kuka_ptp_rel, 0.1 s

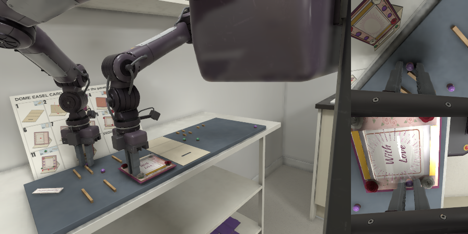R joints 85 -15 -113 75 -68 0 90, 377 136 941, 1 0 -100, -100 -2 -1, 12. L joints 83 27 -110 64 -66 4 77, 572 208 932, 0 0 -100, -79 -61 0, 21. Torso joints 867. Base. Camera -128 386 1221, 75 -62 -24, -65 -75 -8

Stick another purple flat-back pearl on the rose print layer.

R: GRIP(9.2)
L: GRIP(9.1)
